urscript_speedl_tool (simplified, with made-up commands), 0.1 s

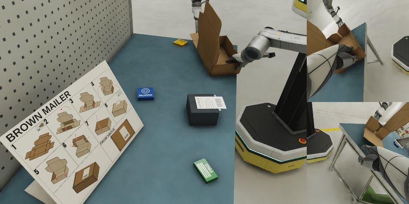R 312 662 1598, -1 100 6, 11 7 -99, 49, tips 27 91 113, 36 152 108, 7 161 114, -24 154 107. L 421 655 1013, -1 100 2, 18 2 -98, 13, tips 26 -89 116, 31 -114 130, 6 -122 138, -20 -115 131. Base. Camera 1540, 0 63 77, 100 0 0

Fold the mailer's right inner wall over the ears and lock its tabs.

right: speedl(in_tool([0.012, 0.122, 0.040, 0.00, 0.00, 0.00]), a=5)
right: rq_move(134)
right: set_thumb([-0.015, -0.041, 0.039])
right: set_index([0.001, 0.033, -0.023])
right: set_middle([0.000, 0.047, -0.060])
right: set_ring([-0.007, 0.050, -0.046])
left: speedl(in_tool([-0.003, 0.000, 0.002, 0.00, 0.00, 0.00]), a=5)
left: rq_move(255)
left: set_thumb([0.000, 0.000, 0.000])
left: set_index([0.000, 0.000, 0.000])
left: set_middle([0.000, 0.000, 0.000])
left: set_ring([0.000, 0.000, 0.000])
set_base([0.000, 0.000, 0.00])
